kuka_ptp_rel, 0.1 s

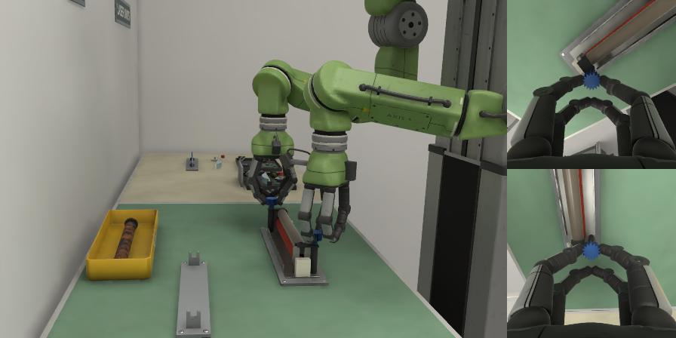R joints -10 -30 16 119 132 132 147, 290 -161 84, 0 0 -100, 100 -9 0, 19, tips 19 -17 147, 18 18 147, -18 6 143, -18 -6 143. L joints -26 -46 36 109 138 123 -148, 252 113 84, 0 -1 -100, -66 -75 1, 18, tips 19 17 146, 18 -17 146, -18 -6 142, -18 5 142. Torso joints 824. Base. Camera 544 993 377, -18 -96 -19, -98 18 2

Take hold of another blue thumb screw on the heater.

R: PTP_REL {A1 -0.21, A2 -0.02, A3 -0.26, A4 0.28, A5 0.11, A6 -0.13, A7 3.02}
R: GRIP(20.3)
L: PTP_REL {A1 -0.25, A2 -0.12, A3 0.09, A4 -0.14, A5 -0.19, A6 -0.34, A7 -2.27}
L: GRIP(18.7)
